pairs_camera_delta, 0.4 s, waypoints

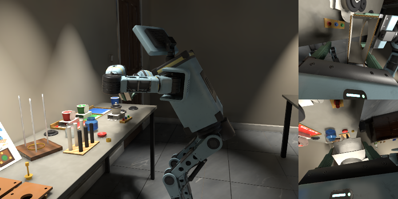R -169 -21 1714, -24 67 -70, 96 7 -26, 84. L -148 -43 1641, 17 65 74, 38 -74 56, 100. Base. Camera 533, -1 -98 -21

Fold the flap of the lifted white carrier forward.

R: position x=+0 y=+0 z=+0 rotation rx=-0.1 ry=-0.1 rz=+0.0 grip=-4 | L: position x=+6 y=+3 z=-5 rotation rx=-1.6 ry=-5.5 rz=-6.4 grip=-1 | base forward=+0 left=+0 turn_left=+0.0
